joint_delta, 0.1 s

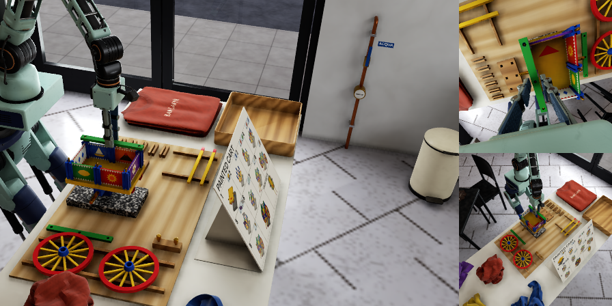R joints 3 19 -27 110 10 54 -33, 425 -186 205, -2 0 -100, -1 -100 0, 26. Torso joints 363. Base. Camera 955 -1403 1070, -12 81 -57, 98 19 7

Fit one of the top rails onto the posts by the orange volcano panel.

R499492499502498500501506 B500500500
